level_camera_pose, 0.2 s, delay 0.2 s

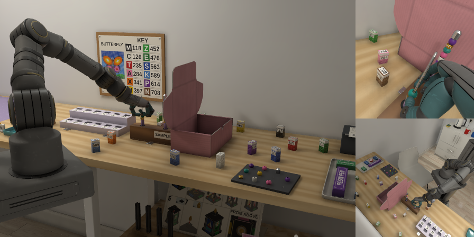R -134 410 1428, 9 91 42, 98 0 -21, 11, tips 14 23 90, 14 56 92, 6 37 62. Base. Camera 498, 0 28 96, 100 1 0
R466602607509591542598500479011t500500500i500500500m500500500 B500500500

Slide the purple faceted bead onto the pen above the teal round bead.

R465598599511591540596500474015t500498500i500503500
